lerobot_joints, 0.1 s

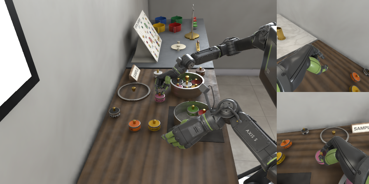R joints 30 56 -44 101 46 -35 74, 551 -225 52, 22 65 -73, 95 -32 0, 2, tips 15 34 124, 16 58 125, 6 44 74, -10 40 66, -21 39 59. L joints 41 65 -49 136 17 -78 134, 491 239 186, 61 -46 -64, -61 -79 -1, 13, tips 15 -27 124, 15 -66 125, 7 -44 74, -10 -40 66, -21 -39 60. Torso joints 463. Base. Camera 466 875 778, 15 -83 -54, -99 -13 -7
{"right_j1.pos": 30.4, "right_j2.pos": 55.6, "right_j3.pos": -43.6, "right_j4.pos": 101.5, "right_j5.pos": 46.1, "right_j6.pos": -35.1, "right_j7.pos": 74.4, "right_grip.pos": 2, "right_thumb_x.pos": 15.0, "right_thumb_y.pos": 34.2, "right_thumb_z.pos": 123.9, "right_index_x.pos": 15.9, "right_index_y.pos": 58.5, "right_index_z.pos": 125.2, "right_middle_x.pos": 6.4, "right_middle_y.pos": 43.6, "right_middle_z.pos": 73.6, "right_ring_x.pos": -9.9, "right_ring_y.pos": 39.9, "right_ring_z.pos": 65.6, "right_little_x.pos": -21.3, "right_little_y.pos": 39.3, "right_little_z.pos": 58.8, "left_j1.pos": 41.2, "left_j2.pos": 64.9, "left_j3.pos": -49.1, "left_j4.pos": 135.8, "left_j5.pos": 17.5, "left_j6.pos": -77.8, "left_j7.pos": 133.6, "left_grip.pos": 14, "left_thumb_x.pos": 15.0, "left_thumb_y.pos": -27.0, "left_thumb_z.pos": 124.5, "left_index_x.pos": 15.4, "left_index_y.pos": -66.5, "left_index_z.pos": 125.4, "left_middle_x.pos": 6.6, "left_middle_y.pos": -43.9, "left_middle_z.pos": 74.4, "left_ring_x.pos": -9.8, "left_ring_y.pos": -40.5, "left_ring_z.pos": 65.8, "left_little_x.pos": -21.5, "left_little_y.pos": -38.7, "left_little_z.pos": 59.8, "t1.pos": 463.4, "forward.pos": 0.0, "left.pos": 0.0, "turn_left.pos": 0.0}

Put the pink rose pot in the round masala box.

{"right_j1.pos": 33.5, "right_j2.pos": 57.7, "right_j3.pos": -44.4, "right_j4.pos": 104.0, "right_j5.pos": 47.8, "right_j6.pos": -37.4, "right_j7.pos": 76.0, "right_grip.pos": 0, "right_thumb_x.pos": 16.3, "right_thumb_y.pos": 46.3, "right_thumb_z.pos": 120.2, "right_index_x.pos": 17.8, "right_index_y.pos": 48.3, "right_index_z.pos": 121.4, "right_middle_x.pos": 6.3, "right_middle_y.pos": 43.6, "right_middle_z.pos": 70.6, "right_ring_x.pos": -9.9, "right_ring_y.pos": 39.9, "right_ring_z.pos": 62.6, "right_little_x.pos": -20.3, "right_little_y.pos": 39.3, "right_little_z.pos": 55.8, "left_j1.pos": 41.2, "left_j2.pos": 64.9, "left_j3.pos": -49.1, "left_j4.pos": 135.9, "left_j5.pos": 17.6, "left_j6.pos": -77.9, "left_j7.pos": 133.6, "left_grip.pos": 14, "left_thumb_x.pos": 15.1, "left_thumb_y.pos": -26.8, "left_thumb_z.pos": 124.5, "left_index_x.pos": 15.3, "left_index_y.pos": -66.2, "left_index_z.pos": 125.4, "left_middle_x.pos": 6.6, "left_middle_y.pos": -43.9, "left_middle_z.pos": 74.5, "left_ring_x.pos": -9.8, "left_ring_y.pos": -40.5, "left_ring_z.pos": 65.8, "left_little_x.pos": -21.3, "left_little_y.pos": -38.7, "left_little_z.pos": 59.8, "t1.pos": 463.0, "forward.pos": 0.0, "left.pos": -0.2, "turn_left.pos": 0.0}
